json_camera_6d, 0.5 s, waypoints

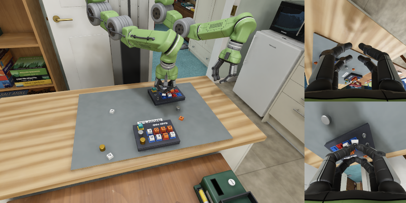R 58 -66 817, -2 54 84, -100 -9 3, 0, tips 18 -7 147, 18 9 147, -18 5 146, -18 -6 146. L 335 -110 855, -22 85 48, 69 48 -54, 14, tips 18 15 147, 18 -15 147, -18 -15 147, -18 15 147. Base. Camera 546, 4 -78 -63
{"right": {"position": [0.058, -0.066, 0.817], "rotation": [-0.088, 0.835, -0.543, -0.996, -0.086, 0.030], "gripper": 0.000, "thumb": [0.018, -0.007, 0.147], "index": [0.018, 0.009, 0.147], "middle": [-0.018, 0.005, 0.146], "ring": [-0.018, -0.006, 0.146]}, "left": {"position": [0.335, -0.110, 0.855], "rotation": [0.686, -0.214, 0.695, 0.695, 0.476, -0.539], "gripper": 0.014, "thumb": [0.018, 0.015, 0.147], "index": [0.018, -0.015, 0.147], "middle": [-0.018, -0.015, 0.147], "ring": [-0.018, 0.015, 0.147]}, "base": [0.000, 0.000, 0.000]}

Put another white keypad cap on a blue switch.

{"right": {"position": [0.055, -0.070, 0.827], "rotation": [0.280, 0.818, -0.502, -0.950, 0.162, -0.266], "gripper": 0.000, "thumb": [0.018, 0.002, 0.143], "index": [0.018, -0.004, 0.141], "middle": [-0.018, -0.006, 0.141], "ring": [-0.018, 0.004, 0.141]}, "left": {"position": [0.335, -0.111, 0.855], "rotation": [0.686, -0.214, 0.695, 0.695, 0.476, -0.539], "gripper": 0.015, "thumb": [0.018, 0.016, 0.146], "index": [0.018, -0.016, 0.147], "middle": [-0.018, -0.015, 0.147], "ring": [-0.018, 0.015, 0.147]}, "base": [0.000, 0.000, 0.000]}
